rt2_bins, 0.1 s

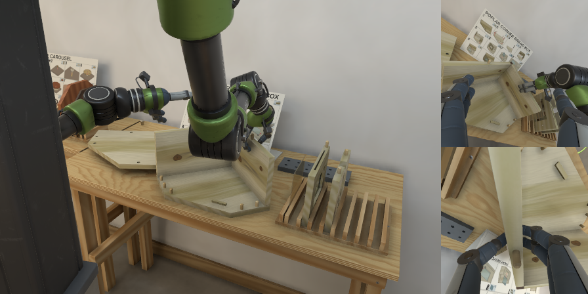R 685 -271 156, 21 18 -96, -52 85 5, 14, tips 0 -15 145, 12 15 146, -12 15 146. L 545 -69 319, 84 -40 -37, -15 -83 54, 126, tips 0 75 145, 12 -74 147, -12 -74 147. Base. Camera -421 -355 654, 90 15 -42, 18 -98 2

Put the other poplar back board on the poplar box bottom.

0 128 128 127 128 128 128 255 128 122 131 128 133 130 128 133 130 128 128 128 128 128 128 0 128 128 128 128 128 128 128 128 128 128 128 128
